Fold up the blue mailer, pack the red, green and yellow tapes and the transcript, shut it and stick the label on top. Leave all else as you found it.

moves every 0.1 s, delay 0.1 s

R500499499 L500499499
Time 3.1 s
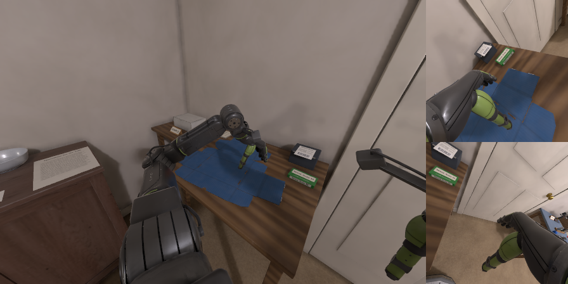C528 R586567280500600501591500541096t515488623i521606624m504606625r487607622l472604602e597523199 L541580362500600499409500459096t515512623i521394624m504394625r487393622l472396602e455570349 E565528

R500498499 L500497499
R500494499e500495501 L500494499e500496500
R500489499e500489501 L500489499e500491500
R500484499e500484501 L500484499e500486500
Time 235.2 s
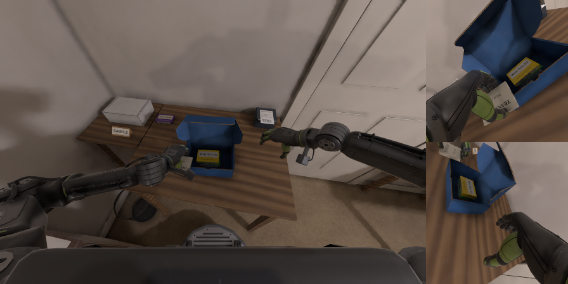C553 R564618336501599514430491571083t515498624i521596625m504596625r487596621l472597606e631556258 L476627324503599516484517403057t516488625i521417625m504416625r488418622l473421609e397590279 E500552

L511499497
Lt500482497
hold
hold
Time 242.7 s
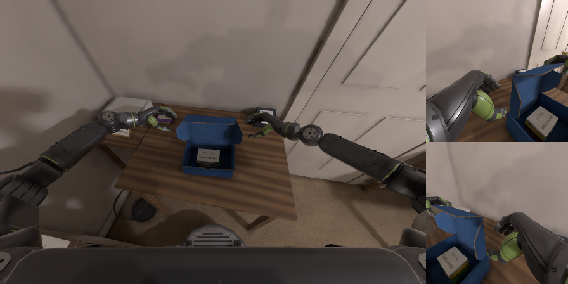C553 R541607355426566512483465592048t515515625i521578625m504578625r488579621l472581609e624572266 L457607363575566497466535413048t514485624i521422625m504422625r488421621l473419609e385579274 E500552

hold
L500499499
hold
Rt500501500m500499500r500499500l500499500
R495499499 L506499498
R486499499501499500500 L515499497501500500500
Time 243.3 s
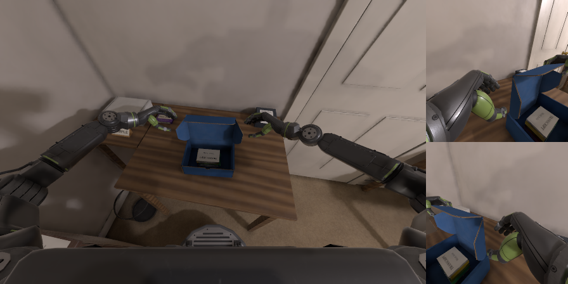C553 R541607356426566512483465592047t515516625i521578625m504578625r488579622l472581609e624571267 L457607363575566498466535413048t514485624i521422625m504422625r488421621l473419609e385579274 E500552

R480499500502499500500 L520499496
R478499501502500500500 L521499497501500499500t501499500i500501500m500501500r500501500
R481498500e495478521 L518499497502500499500l500501500
R487498498502500500500e496480517 L512500496502501500500
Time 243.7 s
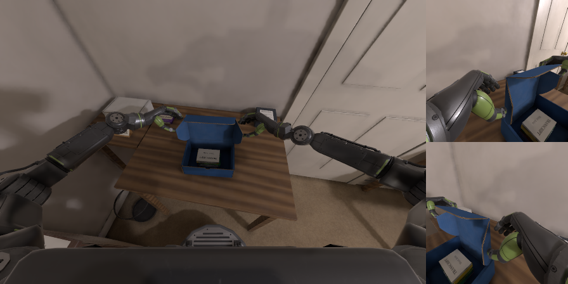C553 R532607356426566512482463591047t515516625i521578625m504578625r488578622l472581609e621566275 L466607362575566498466537414047t515484624i521422625m504422625r488422621l473419609e387581275 E500552

R490499498e496485513 L509499496502501500500
R491500497502500500500i500499500e495486513 L509499497502500499500
R491499498e494490512 L509499497502500499500t500499501
R490499498502499500500t500501500i500499500r500499500e494494510 L509499496m500501500
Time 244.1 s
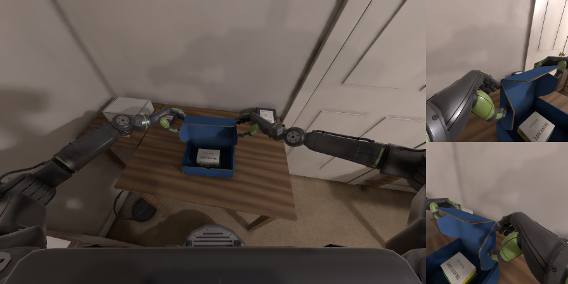C553 R528607356426566514482461590047t515516625i521578625m504578625r488578622l472580609e620561279 L470608361576565500466539415047t515484624i521423625m504422625r488422621l473420609e387582275 E500552

R492501495503499500500i500499500l500499500 L507501494503501499500t500497500i500502500l499501500
R497504490505499501500t500502500l500500499 L503504490506501499500t501498500i500501500r500501500
R498507485507499501500t501505499i500498500r500495500l500494500 L500507486507501498500l500501500
R499509484509498501500t501509499i500495500m500498500 L499509484508502497500t501499500i500501500l500501500
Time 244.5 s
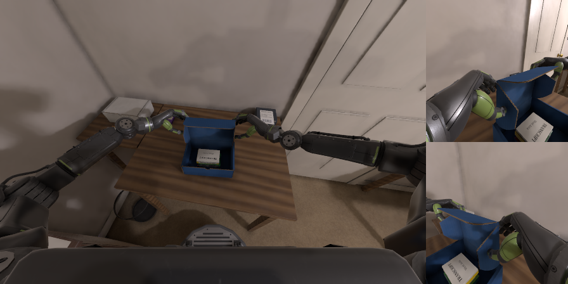C553 R525609353425564517481455587046t515517625i521578625m504578625r488577622l472580609e620562279 L472609358577564503465545418044t515483625i521424625m504423625r488422621l472421609e388586271 E500552

R499510486509497501500t501516497i500491498m500496499 L499511485508503498500m500501500r500501500
R499514487507496500500t501517496i500489498m500496499 L499513487507504499500t500498500l500501500
R499516488506496499500t502515496i500490498m500497499 L499515489507505499500t500495499i500503499r500502500l500502500
R499517489506495499500t501508499i500490499m500496500r500497500l500498500 L499517490506505500500t501487498i500507499m500503500r500503500l500503500
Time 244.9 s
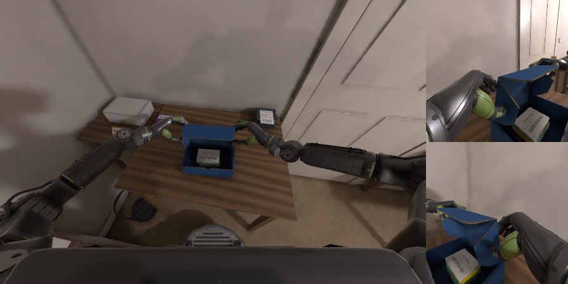C553 R525614348424561521478444580027t515532622i521574625m504574624r488573622l472574609e620567277 L471614353579561507463556426042t515482625i521425625m504424625r488423621l472422609e391594265 E500552

R498519490505495499500t501503500m500496500r500495500l500495500 L500518491506504500500t502481496i500510498m500505499e508512495
R498520491505496499500t500498502i500494500r500495500l500495500 L500518493505504500500t502480495i500510498m500505499r500505500l500505500e508511497
R499520494503497499500t500496502m500498501r500495500l500495500 L500518495t501495499i500502500m500501500
R500519497500498498500t500495502i500498500 L500517497500502501500i500502500m500502500r500507500l500507500
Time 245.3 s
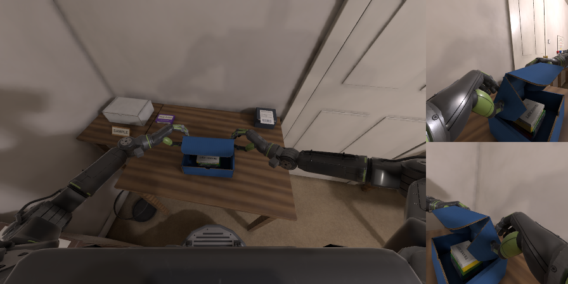C553 R525622344423560521472438574020t516534622i521569625m504570624r488568622l472570609e618569278 L471622350579561507459561433017t516464621i521434624m504429624r488428621l472426609e394599263 E500552

R500517499498498497500t500499500i500499500r500499500l500499500e494498509 L500516499499502503500t500505502i500500501m500501501r500504500l500504500
R501515501496498496500t500503499i500501500m500501499r500503500l500503500e494496510 L499514501497503505500t500507502i500499500r500501500l500501500
R502509502497498497500t500501499i500503500m500503499r500505500l500505500 L498510501499502502500t500515502i500491501m500494501r500491500l500491500
Rt500499499i500504500m500505499r500507500l500507500 L499507500505500498500t500516502i500490501m500493500r500489500l500489500
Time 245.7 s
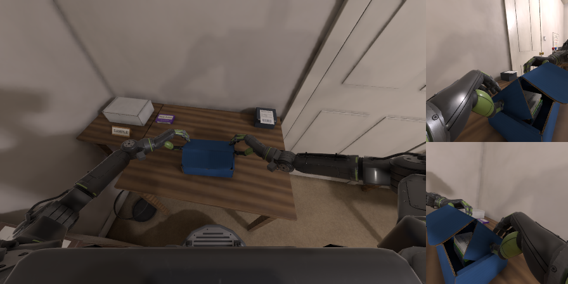C553 R525628344425564517468442574023t515532623i521569625m504570625r488567622l472568609e616569281 L471629350577564503454558433022t515468623i521433625m504430625r488433621l473431609e395600265 E500552

R500501499t500497500i500503500m500504500r500506500 L500503498506500497500i500491501m500494500
Rl500503500 Li500496500
Ri500501500m500502500 Lt498510501i500499500
Lt498511501
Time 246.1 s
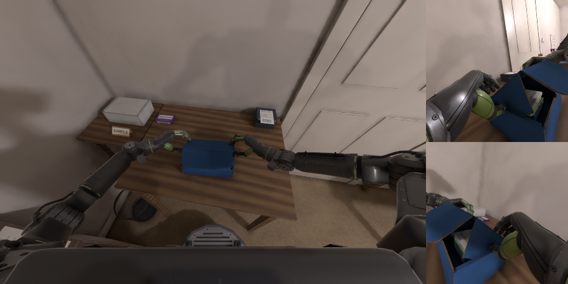C553 R525629345425565516466443575029t515530622i522575625m504575624r488574622l472575610e616568282 L470630350579561506455563437039t516477624i521422626m504423625r488422621l473420609e398602264 E500552

Lt498513501i500501500
Ri499498499m500499500r500499500 Lt498513501r500501500
R502495499t500490501i499503500m500504501r500505500l500506500 L500502499501500498500t498518501i500498500m500497500r500498500l500498500
R506489499t500488502i499505500 L500503499502499497500t498519500
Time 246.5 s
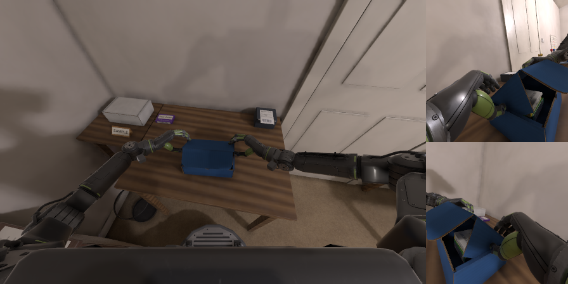C553 R525629345425565516466443575031t515530622i522576625m504576624r488574622l472576610e616569282 L470630350579561506456563437040t516478624i521422626m504423625r488422621l473420609e398602264 E500552

R506488499t500489501i499504500e507495493 L500504498502499497500t497519500m500498500l500498500
R503493499t500493501i500502500m500500501e505506490 L501505497501499499500t496519500
Ri500499500m500499500e503512489 Lt496519500
Rm500499500e502512490 Lt495520500
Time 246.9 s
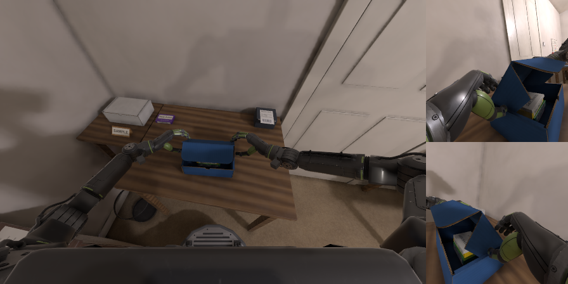C553 R527626344426565516466443575049t515517624i520581625m504580625r488579622l472581610e618570278 L470629351581558509459567438047t517482624i521419626m504420625r488420621l473418609e399604263 E500552

Rt500499500e502512490 Lt495520499
Re501512491 Lt495521499
Rt500498500i501500500m500501500r500501500l500501500e501511491 Lt495521499i500502500
R500492497498503497500t500486500i501512500m500513500r500513500l500512498 Lt498505501m500501500r500505500l500505500
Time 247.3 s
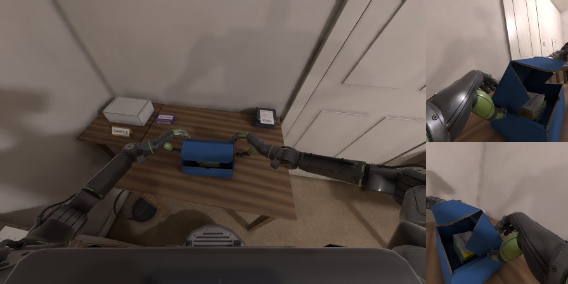C553 R527626345426565516466443575049t515515624i520580625m504579625r488579622l472581610e619575274 L470629351581558509459567438049t516483624i521419626m504420625r488420621l473418609e399604263 E500552

R502481494494508492500t501478500i500524500m500523500r500521500l500521494 Lt499493499i500506499m500503499
R502473491493510489500t501480500i500520500m500521500r500519500e508515470 Lt500483498i500511499m500506499
R503473490493510488500t500487499e503518474 Lt499483497i500513498
R505472493493511487500i500502500r500506500e500512486 Lt500491499m500505500r500501500l500502500
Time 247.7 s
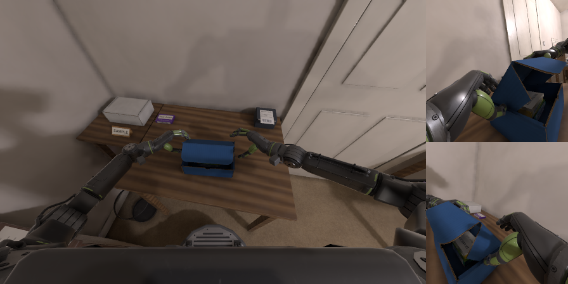C553 R528618342436575518469454583094t516493625i521602625m504601626r487600622l472601604e622580263 L470630350581558509459566438034t516472623i521422625m504424625r488425621l473422609e400604263 E500552

R503473493492511488500e498505498 Lt499517502i500496500m500495501r500495500l500495500
R499476493492511488500e494503509 Lt499523503m500493501
R496480492493511488500 Lt499522502i499494501
R492485492493511487500t500501500r500499500 Lt498519501m500499500
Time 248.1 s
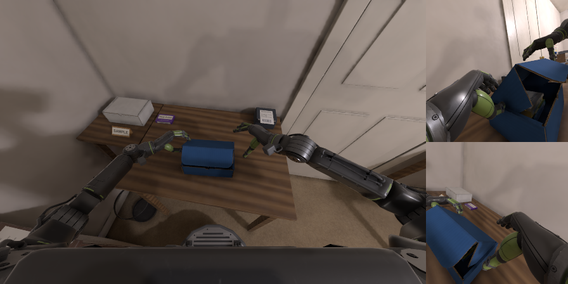C553 R530608339454587517477469592096t515490624i521602626m504603625r487604622l472602604e620582265 L470630350581558509459567438041t517476623i521419625m504420625r488420621l473418609e400604263 E500552

R487490491492511487500 Lt497520501
R482495491492510488500 Lt497522500
R478498491492510488500 Lt497523500
R475501490492511487500 Lt496524500i501502500
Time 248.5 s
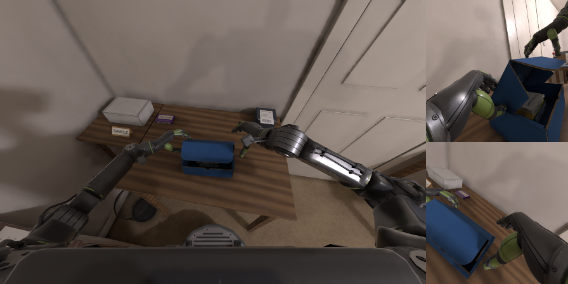C553 R525605336471595514487482598096t515491624i521601626m504603625r487604622l472602604e611586276 L470630351581558509459567438045t517478624i520417626m504420625r488420621l473418609e400604263 E500552

R474503491492511487500 Lt496525500
R474504491492511487500 Lt496526499i501503500
R474505492492511487500 Lt495527499
R474508494495508490500 Lt495527498
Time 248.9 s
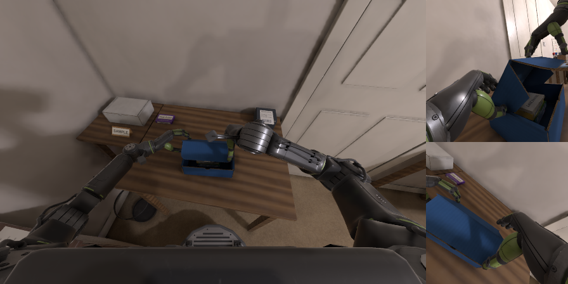C553 R513607331492600503504497600096t515491624i521601626m504603625r487604622l472602604e583590295 L470629351581558509460567438047t517481624i521419626m504420625r488420621l473418609e400604263 E500552

R474512496497504495500 Lt494527498i500502499
R475516498499501498500e476504505 Lt494527498i500502499
R476518500e481504503 Lt493526498
R483514501 Lt492526497
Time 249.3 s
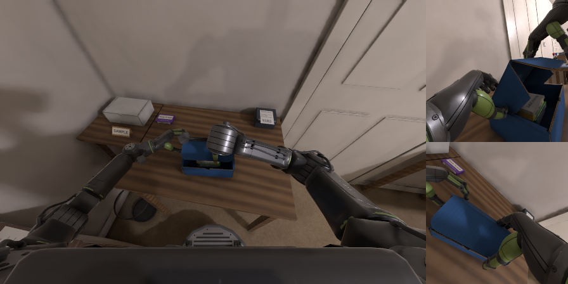C553 R502613330500600500510500600096t515491624i521602625m504604625r487603622l472602604e571591299 L470629351581557509460567438048t518483624i521421625m504420625r488420621l473417609e400604263 E500552

R493507500 Lt492524497i500499500
Lt492522498
Lt492520498i500499501
Lt493517498
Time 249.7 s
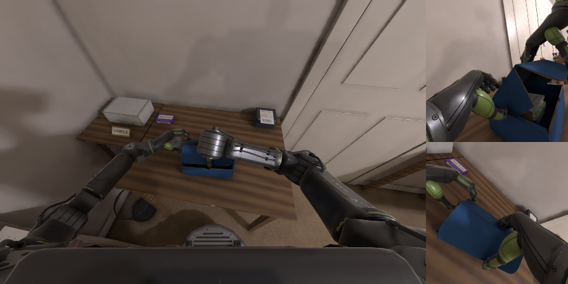C553 R499615330500600500509500600096t515491624i521603625m504604625r487603622l472602604e569592299 L471629351581558509460567438048t517483623i521420625m504420625r488420621l473417609e400604263 E500552

R500500499 Lt493516498
Rm500499500 Lt493514499
L500505498
hold
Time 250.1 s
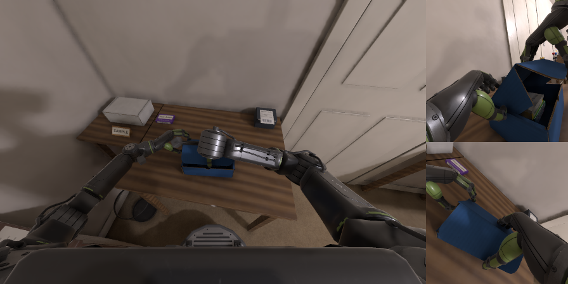C553 R499615331500600500509500600096t515491624i521603625m504604625r487603622l472602604e569592299 L470629350581558509459567437048t517483621i521420626m504420625r488420621l473417609e400604263 E500552

Ri501501499
hold
R500502505496499500500 Lt493513500
R501506512492499501500
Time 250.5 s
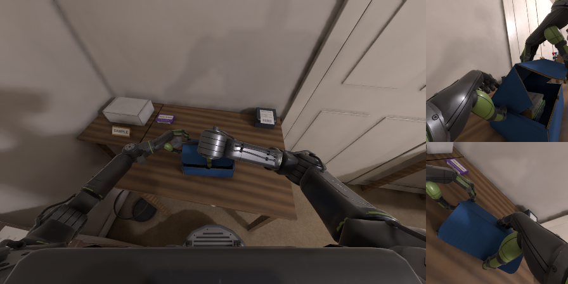C553 R499616331500600499509501600096t515491624i521602625m504603625r487603622l472602604e569592299 L470630350581558509459566437049t516484621i521420626m504420625r488420621l473417609e400604263 E500552

R501509514i501503499
R502510510501499500500
R502510509504499499500i501504498
R502511510t500502501i500503498
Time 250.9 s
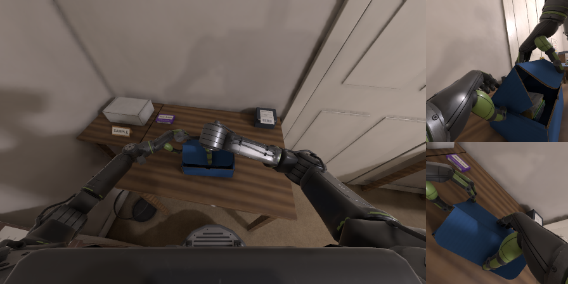C553 R499620337500600496508504600096t515489623i522602625m504603625r487603622l472602604e570592298 L470630350581558509459566437049t516484621i521420626m504420625r488420621l473417609e400604263 E500552

R502514510502501500500i500503498
R502517510503500500500t500505501i500505498m500497500r500499500l500498501
R502514504504500500500t500512503i500499500m500498500r500495500l500497502
R502508497505500500500
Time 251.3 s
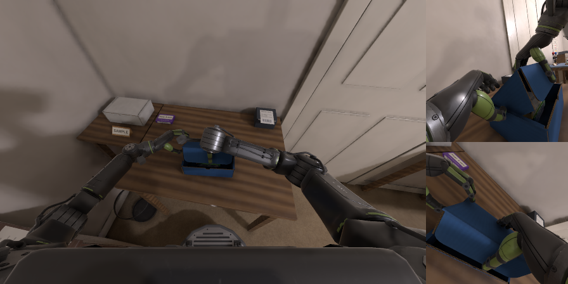C553 R499626340500600499508501600096t515489623i521602625m504602625r487603622l473600605e571593298 L470630350581558509459566437049t515483621i521420626m504420625r488420621l473417609e400604263 E500552

R501506493505500500500i500497501
R501506492505500500500t500507501m500497501
R501505490505500500500
R501504489504500499500
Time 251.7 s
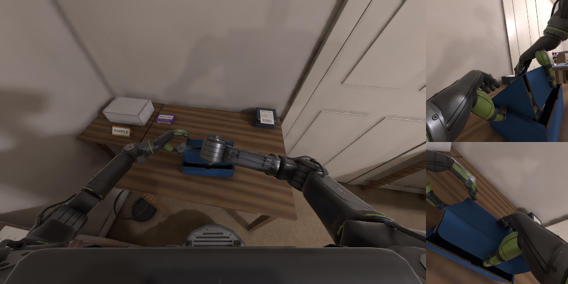C553 R499627338500600508508492599092t515496625i522603625m504604625r487600622l472598605e572596295 L470630350581558508459566437049t516484621i521420626m504420625r488420621l473417609e400604263 E500552

R500503490502500500500i499495502r500499500
Rt499503501 Lt493513500
Rt498502501i500494502
R500500497499500500500
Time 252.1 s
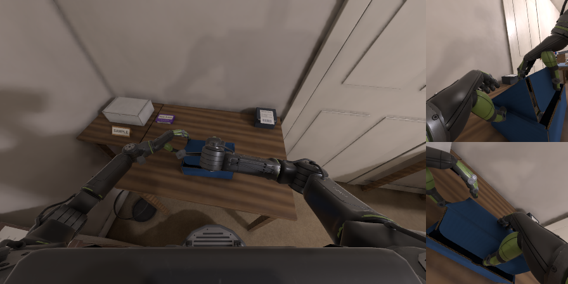C553 R499628336501599512508488599092t516497625i521604625m503604625r487600622l472598605e572597294 L470630350581558509459566437050t515485621i521420626m504420625r488420621l473417609e400604263 E500552

hold
Rt498503500 Lt495512500
hold
R500501495502500500500e501499501 L500501499t498509503m500499500r500498500l500498500
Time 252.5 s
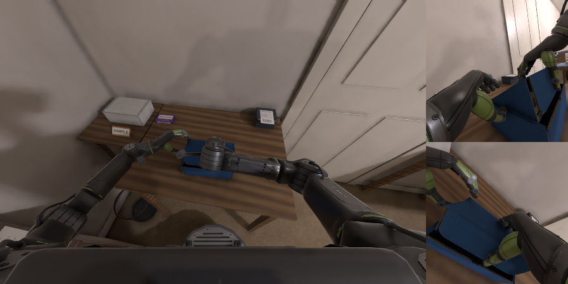C553 R499628336501599512508488599092t515496625i521603625m504604625r487599622l472598605e572597294 L470630350581558508459566437050t515485621i521420626m504420625r488420621l473417609e400604263 E500552

R500503490508500499500 L495496499t500501503i500502500m500500499
R500505485512499499500 L492491499501502502500t501492502i499508499m500504499r500506500l500507500
R500505483514499499500 L495486500503506507500t503476498i499514498m500508499
R500506484512500499500 L499488500504509512500t501501500i500502500m500501501r500502500l500501500
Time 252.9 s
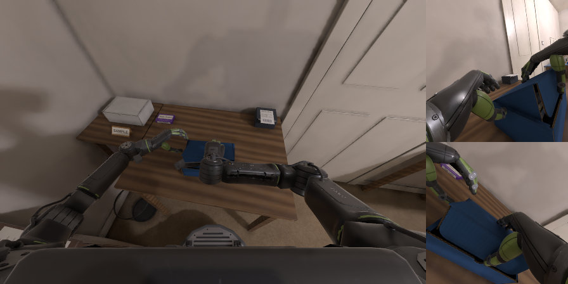C553 R499630332503596529507471595089t514497625i521602626m504602626r487599622l472598605e573599291 L468627350578562506453565440037t515478624i521428625m504424624r488423622l473422609e397601264 E500552

R500508487506500500500t500502500m500497500 L500490500504510513500t500500501i500500501m500503501r500504500l500504500
R500511490t501503501i500498501m500498500 L500490501504511513500t499500500i501500500m500500501r500504500
R500512493 L500490501504511514500t501481496i500510498m500505499e494479519
R500511494500500500500 L500490500504510514500t500499500i500502500m500501500
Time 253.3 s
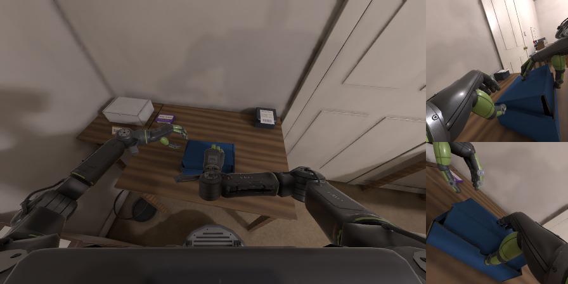C553 R499633329503594534508466594087t514500626i521602626m504602625r487599622l472598605e573601290 L467624350566575500434558452034t515477624i521429625m504425625r488427622l473425609e395595270 E500552

R501510495t501501500 L500490499504510513500i500497501m500503500
R501508496 L501491499504511513500t499509502
R501506497t501501500i500497501r500499500 L501490499504511514500
R501504498t500503500m500497500l500499500 L501490500504510514500
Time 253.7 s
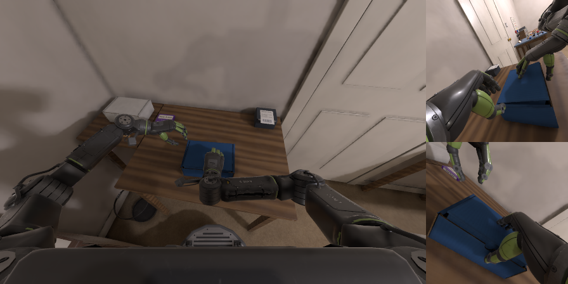C553 R499637328503594535507465593084t515502626i521601626m504602625r487599622l472598605e573603287 L466621350546588495415543470033t515477624i521429626m504429625r488428621l473426609e393586279 E500552

R501502498t500504500i500496501r500499500 L501491500504510513500
Rt500505500i500496501m500496500r500499500 L502491499503511513500
Rt500505500i500494501r500498500 L501491499503511513500
Rt500506500i500493501m500494500l500499501 L501491499504510513500
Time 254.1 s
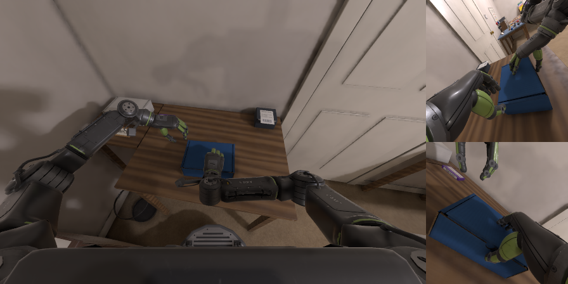C553 R499637328503594535507465593081t515505626i521601626m504602625r487597622l473597605e573603287 L465618350527596495404526487034t515478624i521429626m504429625r488428621l473426609e395580286 E500552

Rr500498500 L502491499504510514500
Rt500506500i500493502m500494501l500498501 L503493499504511514500
Ri500493501m500494501r500498500 L504496499504511513500
Rt500506500 L505498499503509511500e508488513
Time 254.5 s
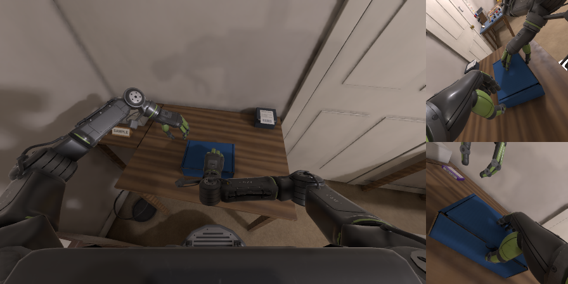C553 R499637328503594535507465593079t515506626i521600626m504601625r488595622l473596607e573603287 L465616351508600498400508502034t515478624i521429626m504429625r488428621l473426609e398576291 E500552

Rr500498500 L503498499502504506500e504492507
Rm500494500
Ri500494501m500493500r500498500l500499501 L501499499500500500500
Rt500507500
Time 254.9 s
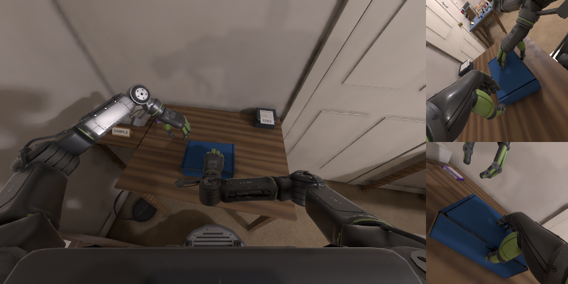C553 R499638328503594535507465593078t515506626i521598626m504600625r488593622l472596607e573603287 L465616351500600500400500508034t515478624i521429626m504429625r488428621l473426609e400573294 E500552

R501498498t500506500
R500491496t500501500i500496501m500496501r500502500l500501499e499497505
R504480496t500491499i500492500m500491501r500495500l500495502e502493508
R513465500i500492499m500488500r500495500l500494501e509488509
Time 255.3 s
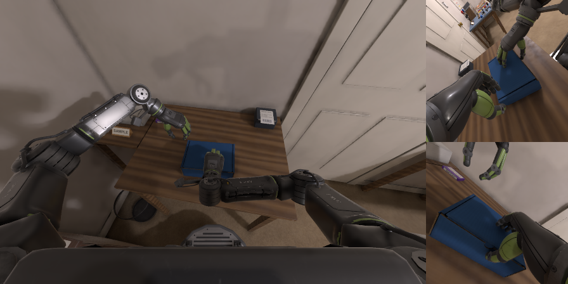C553 R499635327503594535507465593072t515508626i521594626m504595625r488593622l473593608e572603288 L465616351500600500400500508034t515478624i521429626m504429625r488428621l473426609e400573294 E500552

R523459508500502500500i500493499m500489500l499494501e517484509
R530466518t500496499i500498499m500495499r500495500e525481508
R535475526500502500500i500489500m500489500r500488500l500490500
R538481529i500488500m500488500r500488500l500488500
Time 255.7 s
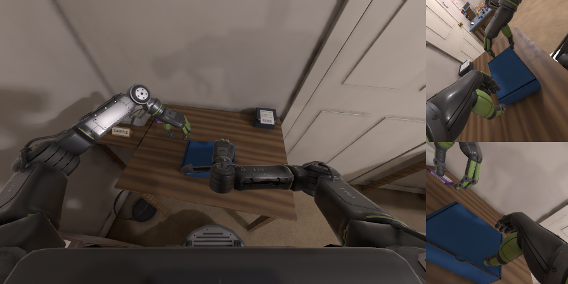C553 R509620332504594534509465593072t515498625i521586625m504584625r488586622l472585609e580596292 L465616351500600500400500508034t515478624i521429626m504429625r488428621l473426609e400573294 E500552

R540487528504501500500i500488500m500488500r500488500l500489500
R541494527511501499500i500495500m500495500r500495500l500496500e537486487
R541501526515502498500i500495500m500497500r500495500l500498500e534489484
R542506526517502498500t500509501r500498500e531492480
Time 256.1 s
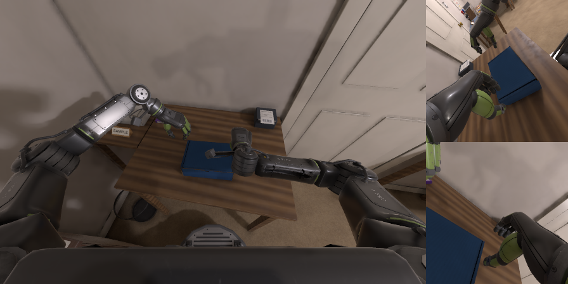C553 R529616347506588546511453588060t515497624i521572625m504571625r488572622l472573609e599588286 L465616350500600500400500508034t515478624i521429626m504429625r488428621l473426609e399573294 E500552

R541508525517501498500t500503500e527494479
R542509525517501497500t500512500e523495481 L500499499
R542509525516501498500t500510500e517497483
R542509525517502498500t500512500e513498485
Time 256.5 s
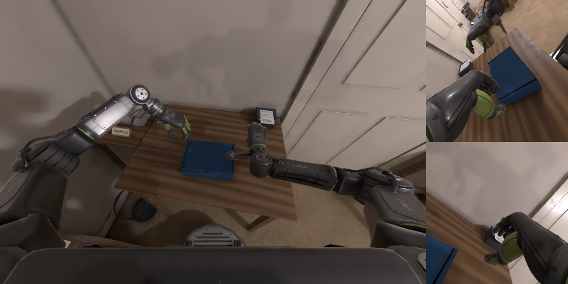C553 R548619360510574567510432573046t515508625i521570625m504570625r488571622l472572609e610585278 L465615350500600500400500508034t515478624i521429626m504429625r488428621l473426609e399573294 E500552

R541508525517502498500t500514500e507500490
R541509526517501498500t500508499i500497499m500498499e504502493
R542509526517501498500t501520496i500490497m500495498e499505497
R541508526517501498500t500503500i500499500m501500500e494507501
